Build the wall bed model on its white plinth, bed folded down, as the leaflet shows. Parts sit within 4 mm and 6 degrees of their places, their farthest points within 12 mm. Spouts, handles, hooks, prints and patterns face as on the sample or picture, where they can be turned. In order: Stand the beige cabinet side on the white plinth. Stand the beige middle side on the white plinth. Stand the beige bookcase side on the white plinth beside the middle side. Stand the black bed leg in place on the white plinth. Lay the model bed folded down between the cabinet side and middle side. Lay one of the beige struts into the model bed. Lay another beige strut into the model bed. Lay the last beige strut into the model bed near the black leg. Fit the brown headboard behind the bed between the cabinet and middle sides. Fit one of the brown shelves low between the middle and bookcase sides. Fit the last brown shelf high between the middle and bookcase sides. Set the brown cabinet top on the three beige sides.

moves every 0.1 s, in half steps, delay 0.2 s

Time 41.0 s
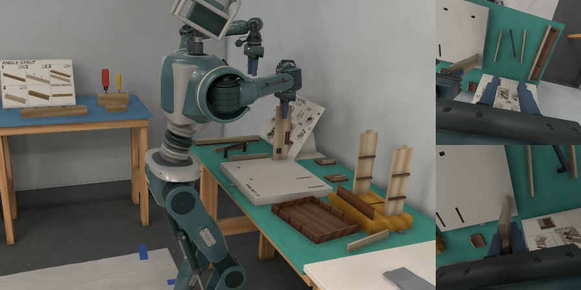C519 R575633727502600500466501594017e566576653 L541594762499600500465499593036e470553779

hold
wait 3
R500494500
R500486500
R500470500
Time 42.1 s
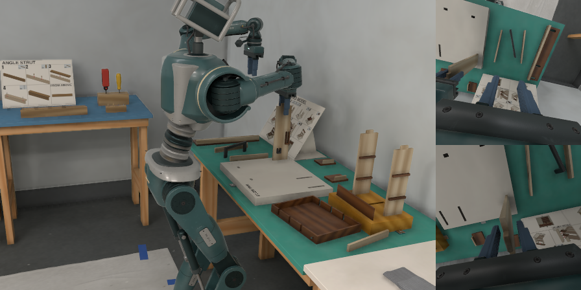C519 R575627727502600500466501594033e565573653 L541594762499600500465499593036e470553780

R528450462
R544462440
R558474422499500502500
R567482410
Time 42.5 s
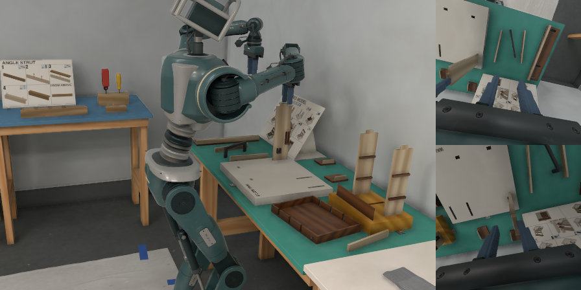C519 R578615723502600500466501594036e567567649 L541594762499600500465499593036e470553780

R571490405
R572494400
R573496398
R572498400
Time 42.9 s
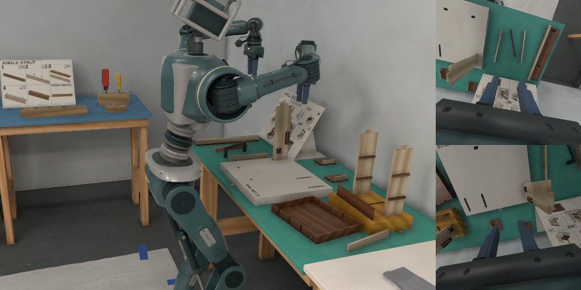C519 R591610705501600499466501594036e578565632 L541594762499600500465499593036e470553780

R572498400
R572500400
R574498400
R572498400500498500500
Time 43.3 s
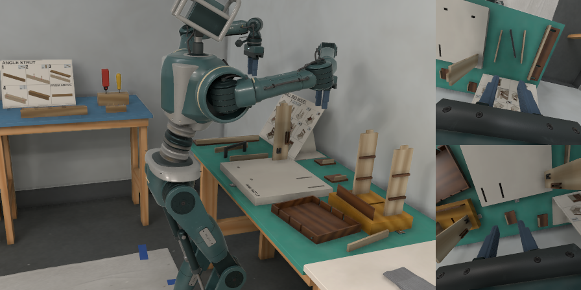C519 R609610680501600499466501594036e584566609 L541594762499600500465499593036e469553780

R571498399
R569498397
R568496400
R559500406
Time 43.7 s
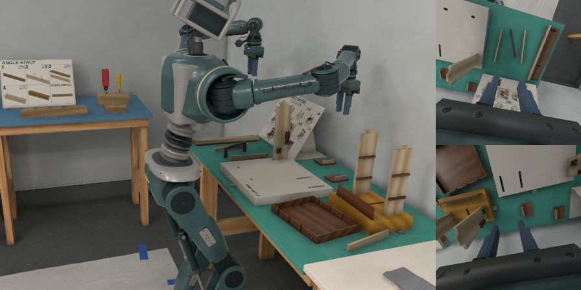C519 R624609659500600499465501594036e585567595 L541594762499600500465499593036e469553780

R550504418
R539512436
R526516454
R514518477
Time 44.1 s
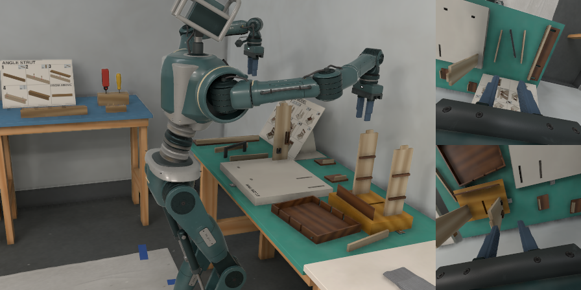C519 R634609642500600499465501594036e584568588 L541594762499600500465499593036e470553780

R506514492
R502508499
hold
hold
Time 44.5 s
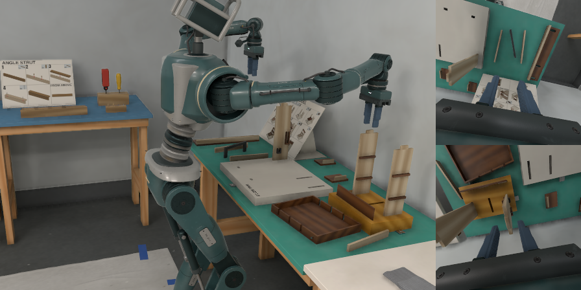C519 R638613635500600499465501594036e584570585 L541594762499600500465499593036e470553780

R500508500e500494500
R500516500
R500530500
R500542500
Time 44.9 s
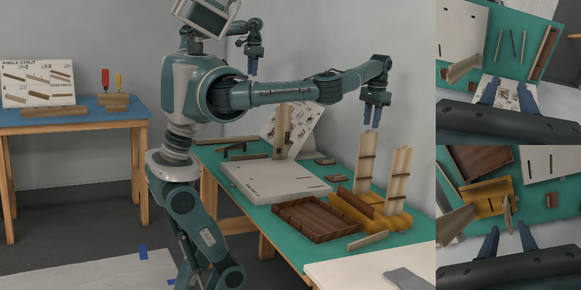C519 R638614635500600499465501594036e584570585 L541594762499600500465499593036e470553779

R500552500
R500554500
R500554500
R500548500
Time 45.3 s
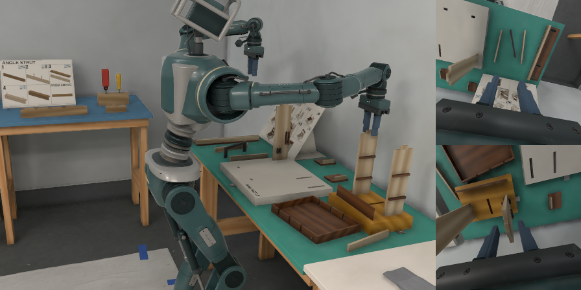C519 R638622635500600499465501594036e584573584 L541594762499600500465499593036e470553779

R499536498
R499522498
R500510500
hold
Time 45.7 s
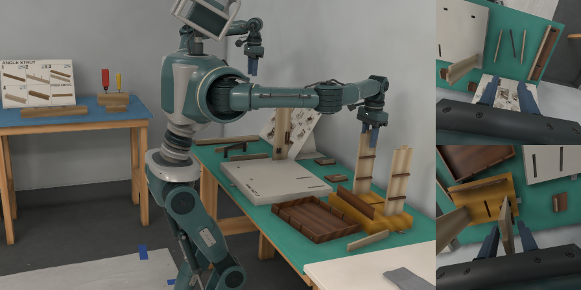C519 R638632635500600499465501594036e584578583 L541594762499600500465499593036e470553779

hold
R500500500499500498464
hold
hold
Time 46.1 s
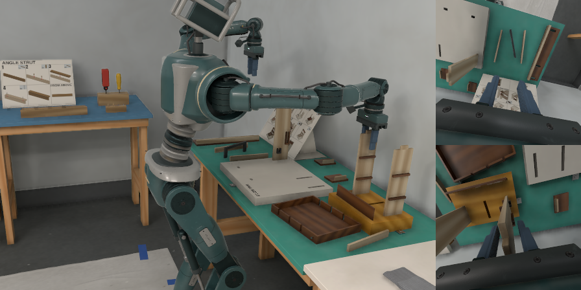C519 R638633635500600499465501594036e584578583 L541594762499600500465499593036e470553779

hold
hold
hold
hold
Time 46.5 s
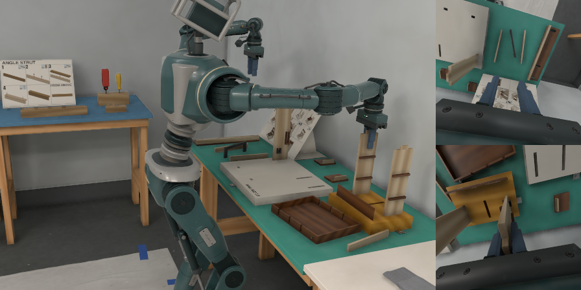C519 R638633635501600499465502594009e584578583 L541594762499600500465499593036e470553779

hold
R500490500
R500480500
R500464500
R500452500
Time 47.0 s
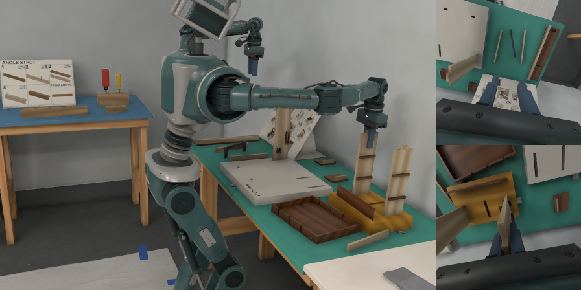C519 R638632635501600499465501594009e584578583 L541594762499600500465499593036e470553779

R497440503
R490436509
R476446524
R457462538
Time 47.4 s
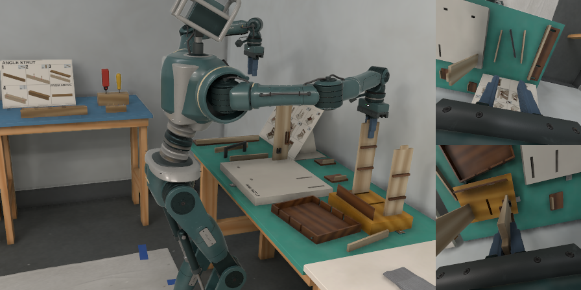C519 R638622635501600499465502594009e584574583 L541594762499600500465499593036e470553779

R436482557
R420496573
R410506582
R407508585
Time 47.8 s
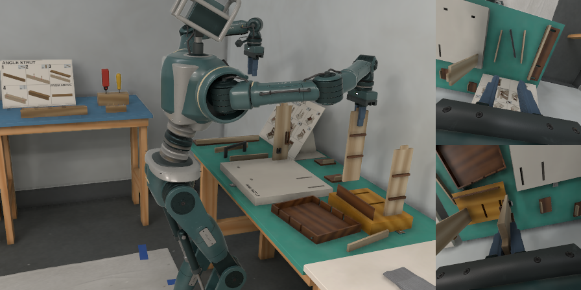C519 R627615645501600499465502594009e584570584 L541594762499600500465499593036e470553779

R407510585e505492542
R408512583
R417516576
R430522564501502502500
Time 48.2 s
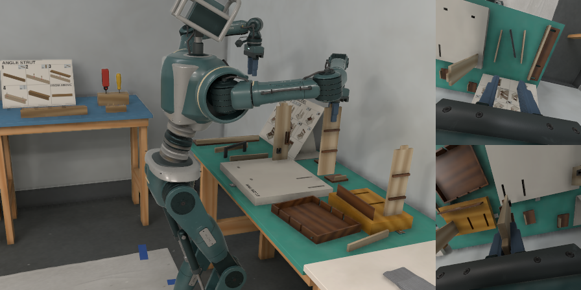C519 R608617663501600499465502594009e585569591 L541594762499600500465499593036e470553779

R451526544
R469526528
R485524513
R495518506
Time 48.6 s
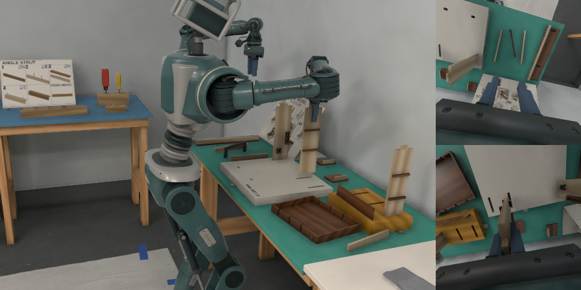C519 R595622675501600499466501594009e585570601 L541594762499600500465499593036e470553779

R500508500
hold
hold
hold
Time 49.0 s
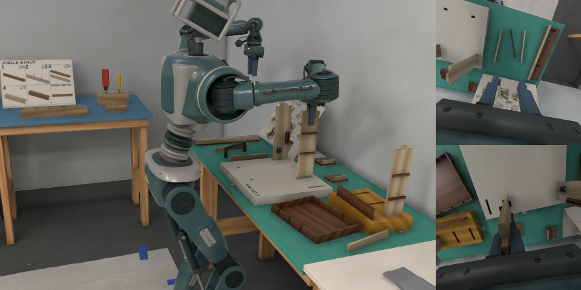C519 R593625676501600499466501594009e586572602 L541594762499600500465499593036e470553779

R500502500
R502504501
R502506501
R501508502
R500512500
R500514500
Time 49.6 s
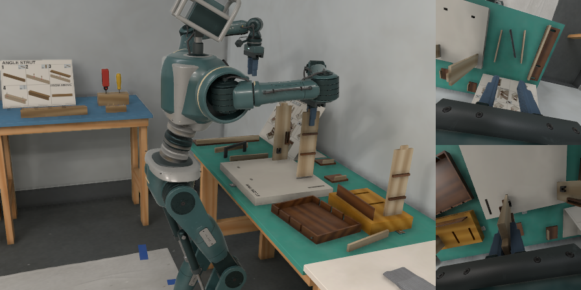C519 R594626676501600499466501594009e586573602 L541594762499600500465499593036e470553779

R500514500
R500514500
R500514500
R502512499
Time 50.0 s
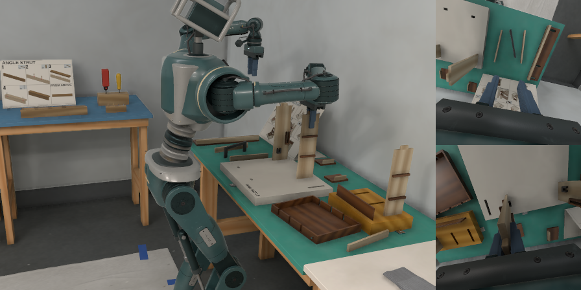C519 R594628677501600499466501594009e586574602 L541594762499600500465499593036e470553779

hold
hold
R500508500
hold
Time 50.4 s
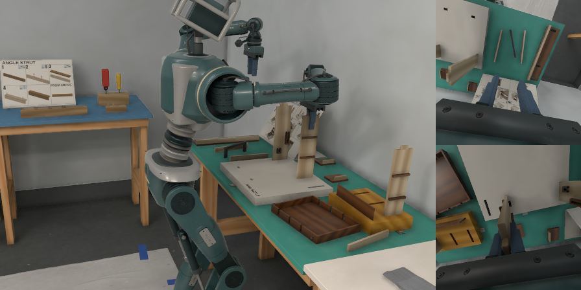C519 R594630677501600499466501594009e586574602 L541594762499600500465499593036e470553779

hold
R500510500
R500514500
R499520498
R499522498
R501524498
R502524499
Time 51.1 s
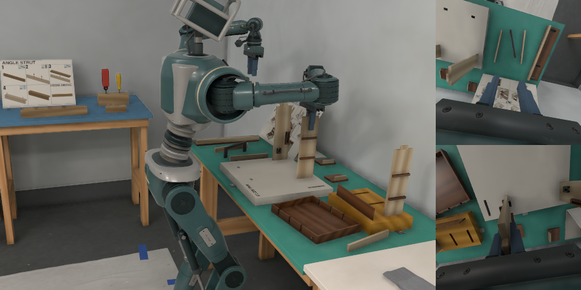C519 R593631677501600499466501594009e586575602 L541594762499600500465499593036e470553779

R500522500
R500518500
hold
hold
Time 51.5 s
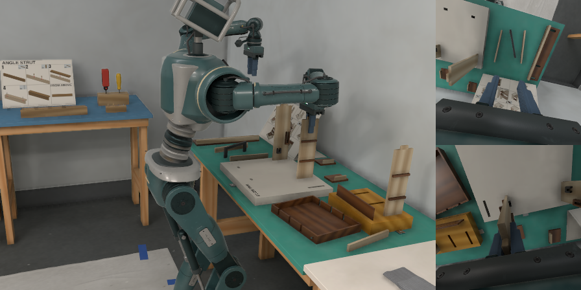C519 R593633676501600499466501594009e586576602 L541594762499600500465499593036e470553779

R502514499
R502508499
R502504499
R502502499
R502500499
hold
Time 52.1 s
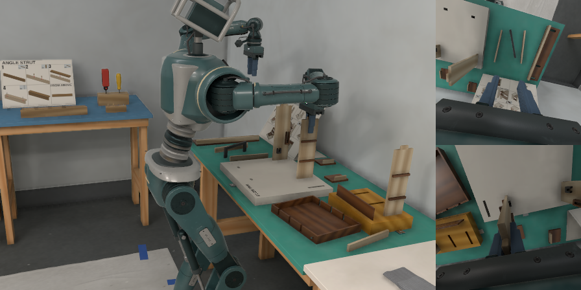C519 R593633676501600499466501594009e586576602 L541594762499600500465499593036e470553779

hold
R500502500500500500524
hold
hold
hold
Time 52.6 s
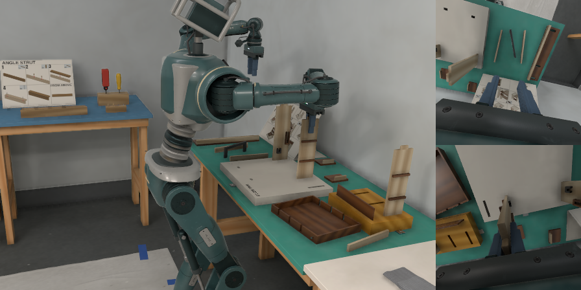C519 R593633676501600500466501594014e586576602 L541594762499600500465499593036e470553779

hold
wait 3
R500490500
R500480500
R500466500
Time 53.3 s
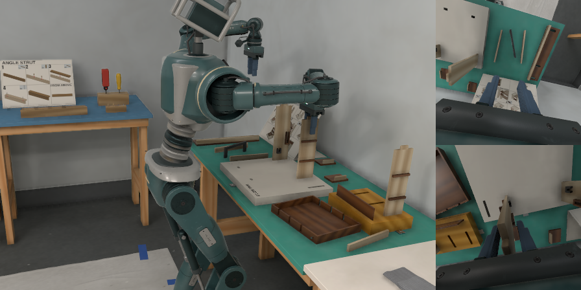C519 R593633676501600499466501594033e586576602 L541594762499600500465499593036e470553779

R499454498
R501442498500502500500
R505434494500506500503
R509440487500516500500
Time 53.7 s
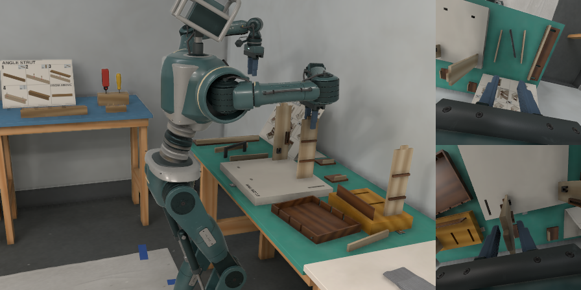C519 R593627676501600499466501594033e586573602 L541594762499600500465499593036e470553779

R517450474500528500500
R528464460500542500500
R537476451500554500500e495484458
R541482443500562500500e494486454
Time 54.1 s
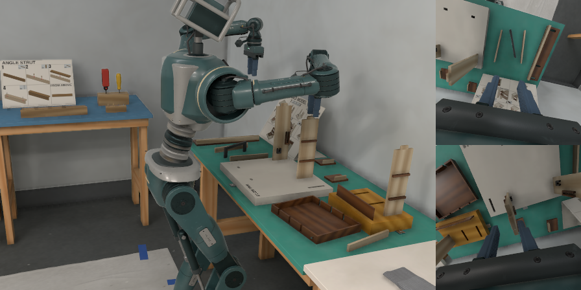C519 R595614673501600500477501597036e585568600 L541594762499600500465499593036e470553779

R543484441501566502500e494492454
R544488440501568502500e493494456
R544490440500568500500
R544494438498566501500
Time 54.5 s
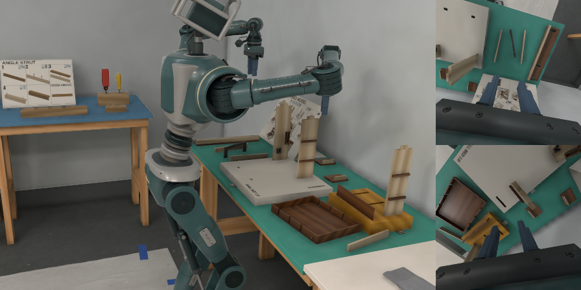C519 R604610662501600500520500598036e584565590 L541594762499600500465499593036e470553780

R544496438500566500500
R544498440500566500500
R546500440500566500500
R546500438500566500500
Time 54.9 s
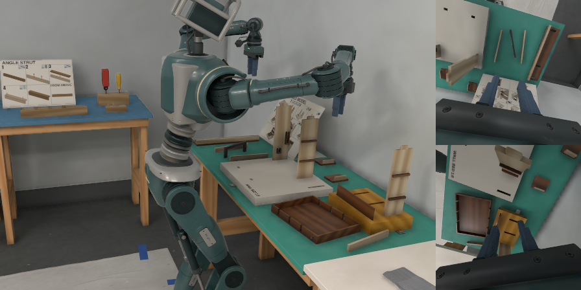C519 R613608649500600500565500576036e582565581 L541594762499600500465499593036e470553780

R544500438500568500500
R544500440498568501500
R544500440498566501500
R544500440499566498500
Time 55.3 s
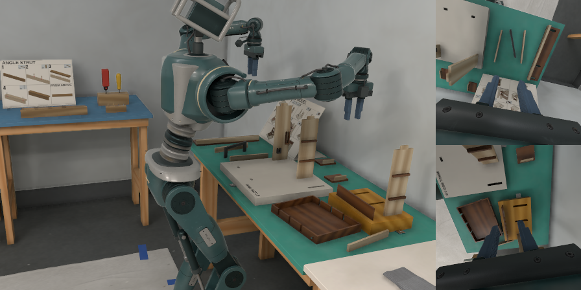C519 R623608636500600500593500536036e580565575 L541594762499600500465499593036e470553780

R544500438499566498500
R544500438500566500500e495494489
R546500438500566500500
R546500440500566500500
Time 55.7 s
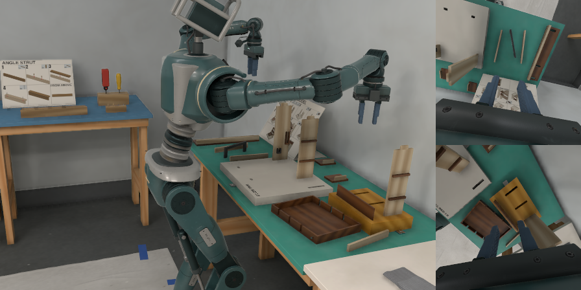C519 R632608623501600499599499488036e579566571 L541594762499600500465499593036e470553780

R544500438500568500500
R544502438498566501500
R544502440498566499500
R542504445498562499500
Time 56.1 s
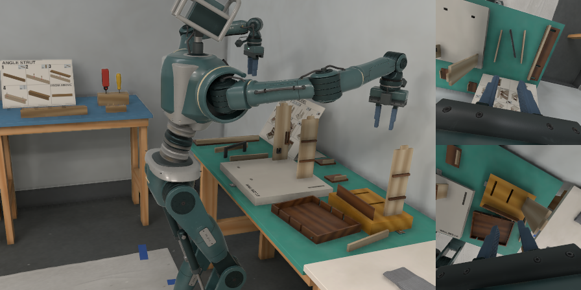C519 R641608610500600500581500442036e578565571 L541594762499600500465499593036e470553780

R535510451500554500500
R528516462500542500500
R521520473499528498500
R510518486499514498500
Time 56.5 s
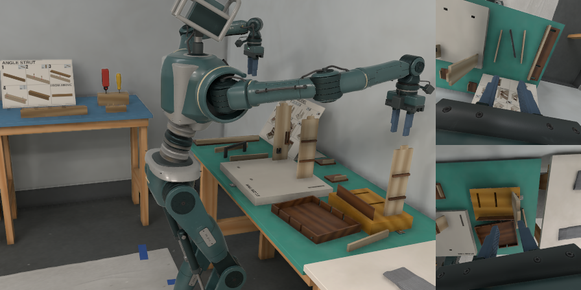C519 R650609598500600499547499412036e580566574 L541594762499600500465499593036e470553780

R503516495500506500500
hold
hold
hold
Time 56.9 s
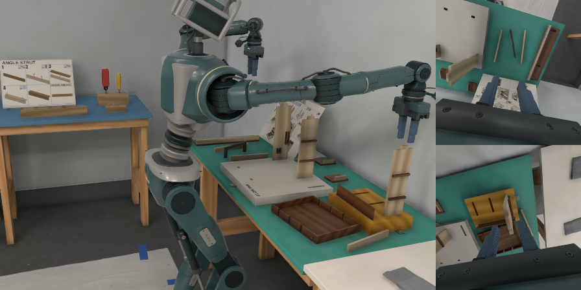C519 R653613594500600499535499406036e581568575 L541594762499600500465499593036e470553780

hold
R500508500
R500518500
R499530498
R499542498
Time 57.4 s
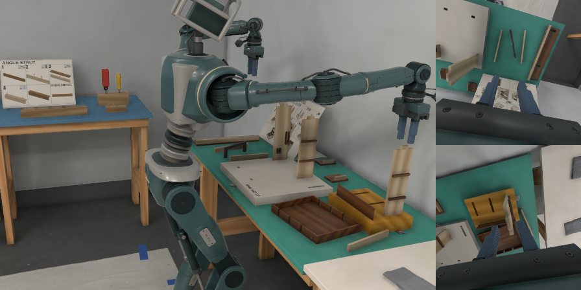C519 R653614594500600499535499406036e581569574 L541594762499600500465499593036e470553780

R500552500
R500554500
R502552499
R502546499
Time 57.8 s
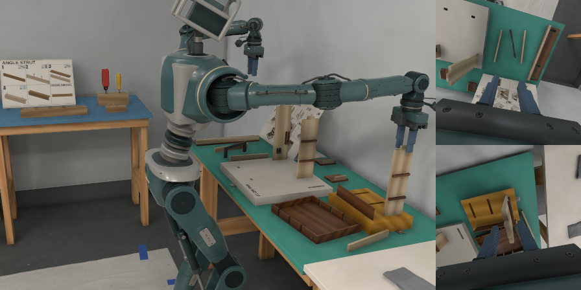C519 R652622594500600499535499406036e581572573 L541594762499600500465499593036e470553780

R500534500
R500524500
R500510500
hold
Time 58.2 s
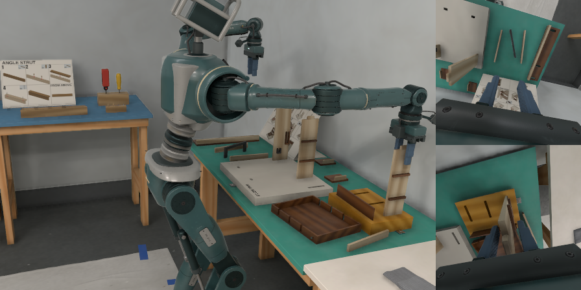C519 R653632594500600499535499406036e581577572 L541594762499600500465499593036e470553780

R500500500500500500464
hold
hold
hold
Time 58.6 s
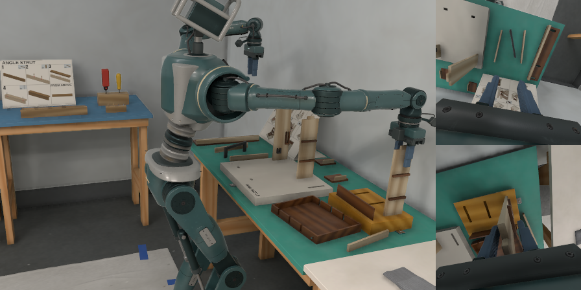C519 R653633594500600499535499406032e581577572 L541594762499600500465499593036e470553780

hold
hold
hold
hold
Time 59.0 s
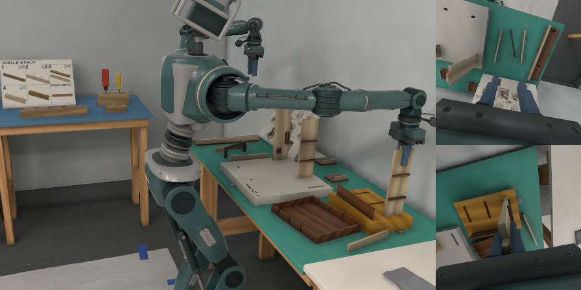C519 R653633594500600499535499406009e581577572 L541594762499600500465499593036e470553780

R500492500
R500480500
R500464500
R499450502
R499438504500498500500
R496434507500492500500
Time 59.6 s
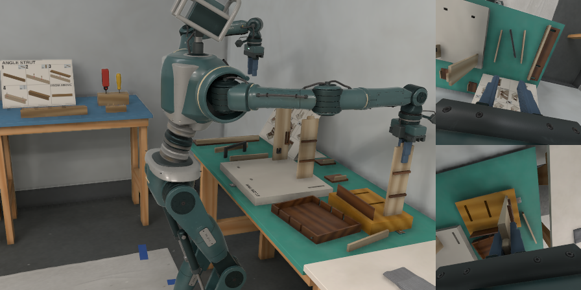C519 R653629594500600499535499406009e581575572 L541594762499600500465499593036e470553780

R488442516500482500500
R483456526500470500500
R476472539500454500500
R469484549500442500500
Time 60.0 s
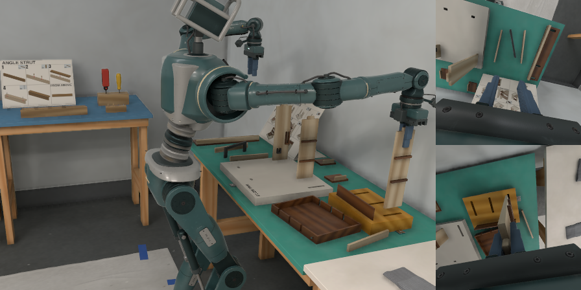C519 R652616595500600499541499409009e580570573 L541594762499600500465499593036e470553780

R465490555500436500500e493488490
R463492557502434499500
R465494557502432499500
R466494554500432500500
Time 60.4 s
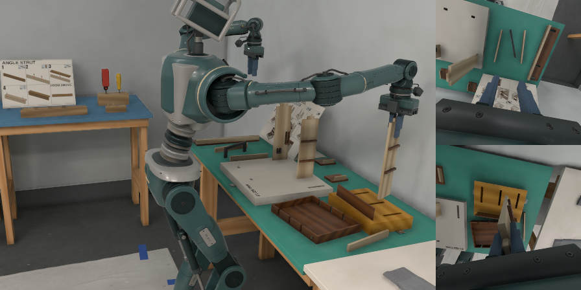C519 R646612605501600498573498431009e579567572 L541594762499600500465499593036e470553780

R469496547500434500500
R472500540500434500500
R478502532501432502500
R481502527501432502500
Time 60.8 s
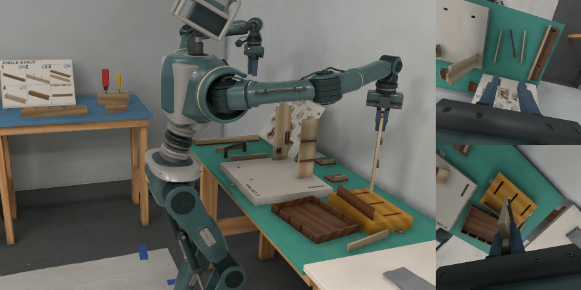C519 R639611617501600499597499475009e579567572 L541594762499600500465499593036e470553779

R482504524500432500500
R484506522500434500500
R484506524502432499500
R482504524502432499500
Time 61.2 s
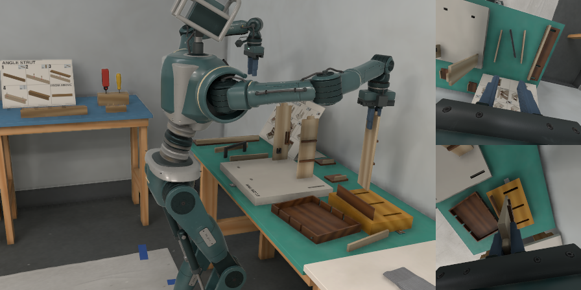C519 R634612623500600499597500524009e580568572 L541594762499600500465499593036e470553779

R480504523500432500500e501496504
R477504526500434500500
R468506533500432500500
R458508540500432500500
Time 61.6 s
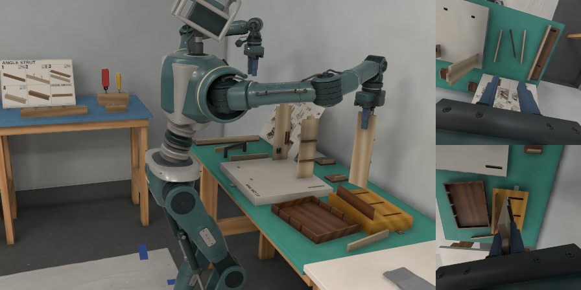C519 R630613628500600500574500568009e580568573 L541594762499600500465499593036e470552780

R446510550498432501500
R436510557500432500500
R429510562500434500500
R427512562500434500500
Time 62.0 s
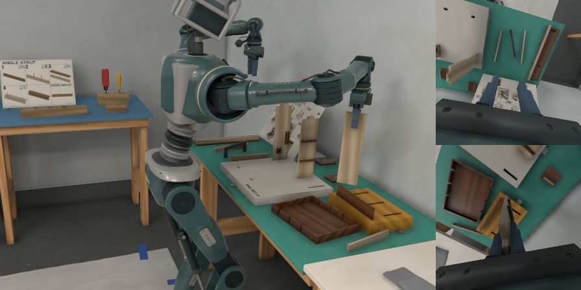C519 R620615638500600499526501597009e581569575 L541594762499600500465499593036e470552780

R434516556500440500500e508500525
R442522549500450500500e508502525
R460526533500466500500e506506519
R474528523501478502500
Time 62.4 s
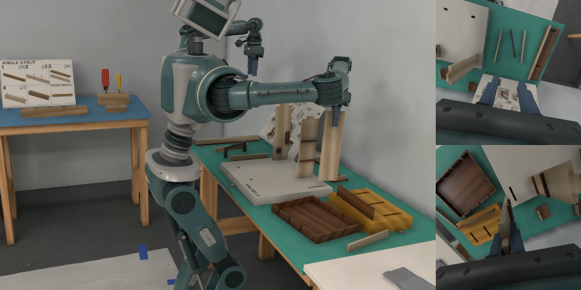C519 R607618649501600499484501599009e582570579 L541594762499600500465499593036e470552780

R488524510501488502500
R497518503500496500500
hold
hold
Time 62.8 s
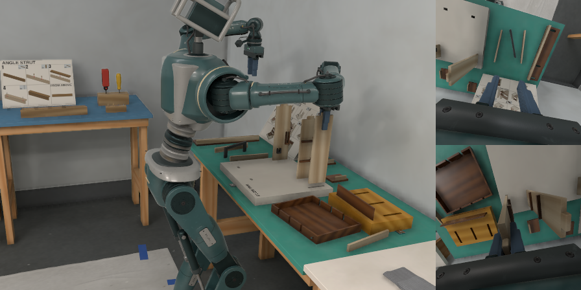C519 R601624655500600500466500594009e583571582 L541594762499600500465499593036e470553779

hold
R500502500
R500504500
R499506498
R499508498
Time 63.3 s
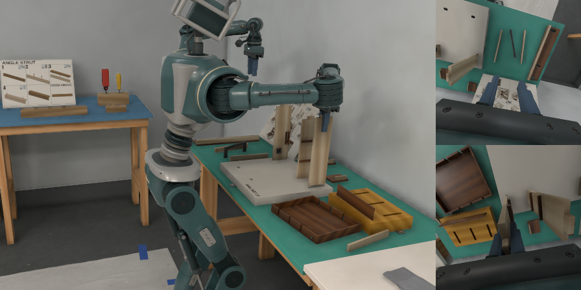C519 R601625655500600499466501594009e583572582 L541594762499600500465499593036e470553779

R500512500
R500514500
R500514500
R500514500
